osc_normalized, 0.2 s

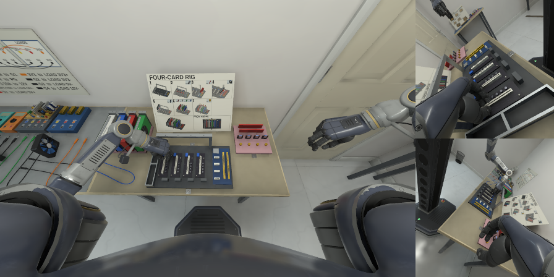R 347 -410 208, 0 0 -100, 5 100 0, 23, tips 15 28 124, 24 65 125, 6 66 125, -10 40 66, -21 39 60. L 383 207 29, -1 1 -100, 0 100 1, 3, tips 15 -37 124, 23 -55 125, 6 -55 124, -10 -43 56, -22 -42 51. Base. Head 0 57. Camera 99 -2 648, 54 0 -84, 0 -100 0

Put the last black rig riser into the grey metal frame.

[-0.003, -0.002, 0.000, 0.000, 0.000, 0.000, 0.52, 0.000, 0.000, 0.000, 0.000, 0.000, 0.000, 0.000, 0.000, 0.000, 0.000, 0.000, 0.000, 0.000, 0.000, 0.000, 0.001, 0.002, -0.014, 0.000, 0.000, 0.000, 1.00, 0.000, 0.000, 0.000, 0.000, 0.000, 0.000, 0.000, 0.000, 0.000, 0.000, 0.000, 0.000, 0.000, 0.000, 0.000, 0.000, 0.000, 0.000, 0.000, 0.000]
